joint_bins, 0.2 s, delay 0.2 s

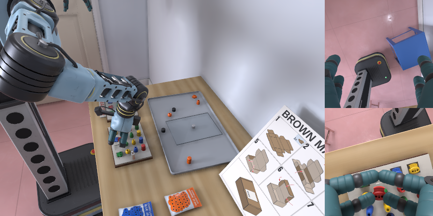R joints 52 101 -93 127 87 -67 -44, 196 -374 58, -32 14 -94, 39 92 0, 0, tips 19 -7 108, 19 7 108, -19 13 109, -19 -13 109. L joints 109 117 -98 125 -92 103 -14, 276 478 247, 0 0 -100, 92 -38 0, 112, tips 19 66 131, 19 -66 131, -19 -66 131, -19 66 131. Torso joints 729. Base. Camera 99 -921 660, 34 68 -65, 90 -45 1

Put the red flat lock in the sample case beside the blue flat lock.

124 121 125 124 120 131 124 0 128 128 128 128 128 128 128 128 128 128 128 128 128 128 128 128 128 128 128 255 128 128 128 128 128 128 128 128 128 128 128 128 128 128 128 128
